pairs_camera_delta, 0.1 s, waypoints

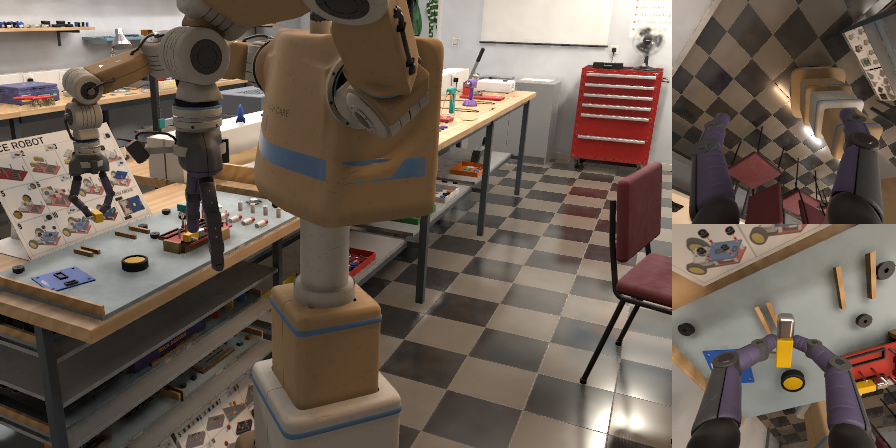R -592 -30 1559, -2 95 32, 77 -19 61, 12, tips 0 -14 145, 0 15 146. L -173 21 836, -1 95 32, -40 -30 87, 126, tips 0 75 146, 0 -74 147. Base. Camera 588, 2 -95 -32

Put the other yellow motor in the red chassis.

R: position x=+1 y=-2 z=-4 rotation rx=-0.3 ry=+0.5 rz=+0.0 grip=-12 thumb thumb_x=+0 thumb_y=+21 thumb_z=-11 index index_x=+0 index_y=-32 index_z=-18 | L: position x=+1 y=+0 z=+0 rotation rx=+0.0 ry=+0.0 rz=+0.1
